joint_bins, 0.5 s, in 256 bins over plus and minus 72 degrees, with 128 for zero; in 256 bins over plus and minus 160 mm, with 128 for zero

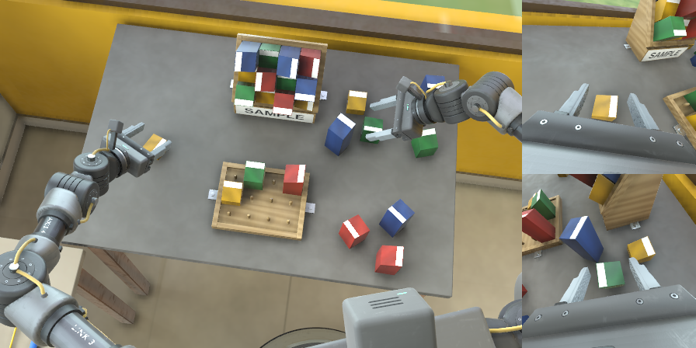R joints 65 47 -72 82 -51 10 -126, 627 -244 70, 28 65 -71, 91 -41 0, 70. L joints 78 45 -107 75 -8 14 -102, 708 268 66, 55 -62 -56, -74 -67 0, 70. Torso joints 701. Base. Camera 60 156 1366, 36 -8 -93, -23 -97 0

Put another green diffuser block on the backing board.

126 127 127 125 130 128 126 60 128 128 128 128 128 128 128 163 128 128 128 128
